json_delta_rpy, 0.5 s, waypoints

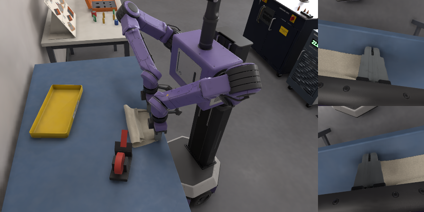R 325 -1 13, 0 0 -100, 26 97 0, 2. L 373 175 13, 1 0 -100, 26 97 0, 2. Base. Camera 727 767 844, -37 -63 -68, -88 47 5

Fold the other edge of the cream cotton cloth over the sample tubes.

{"right": {"position": {"x": 0.8, "y": 1.6, "z": -1.1}, "rotation": {"roll": 0.1, "pitch": 0.1, "yaw": 0.0}, "grip": 0.03}, "left": {"position": {"x": -0.5, "y": -1.6, "z": -2.1}, "rotation": {"roll": -0.2, "pitch": 0.3, "yaw": 0.0}, "grip": 0.03}}
